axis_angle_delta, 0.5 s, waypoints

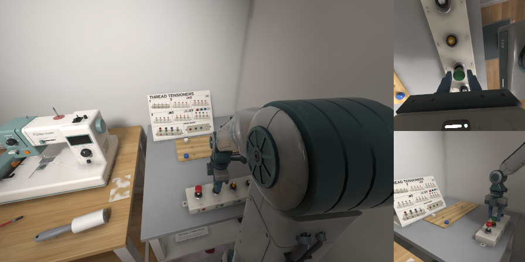R 360 -46 98, 0 0 -100, -99 15 0, 37. Base. Camera 9 128 632, 79 -20 -57, -25 -97 0

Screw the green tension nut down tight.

position: 0.0 0.1 0.0; rotation: 0.00 0.00 1.00 64.1
base: 0.0 0.0 0.0
